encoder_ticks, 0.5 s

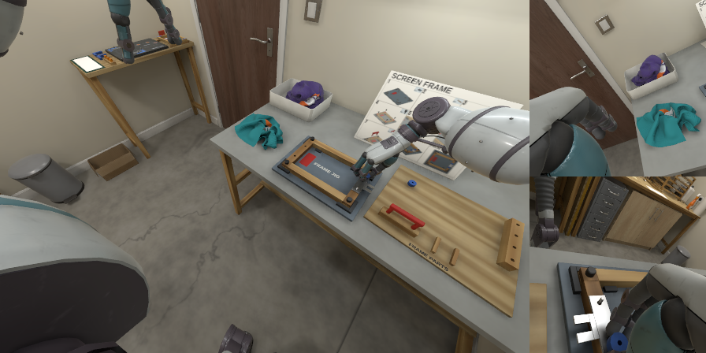R joints 107 32 -95 71 123 -78 -94, 757 -104 64, 0 -1 -100, -59 81 -1, 16, tips 21 40 152, 34 76 154, 9 76 154. L joints 37 79 28 119 82 -95 24, 541 517 445, 0 0 -100, -100 0 0, 119, tips 21 13 152, 30 -130 154, 6 -130 154. Torso joints 451. Base. Camera 198 35 600, 55 29 -78, 46 -89 0
3264,2410,964,2856,3450,1160,980,16,21,40,152,34,76,154,9,76,154,2465,2950,2362,3404,2982,965,2322,119,21,13,152,30,-130,154,6,-130,154,451,0,0,2048

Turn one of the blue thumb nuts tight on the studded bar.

3313,2542,874,3085,3301,1573,1585,2,22,51,150,33,71,153,9,70,152,2465,2951,2361,3404,2981,965,2321,119,21,13,152,30,-130,154,6,-130,154,451,0,0,2048
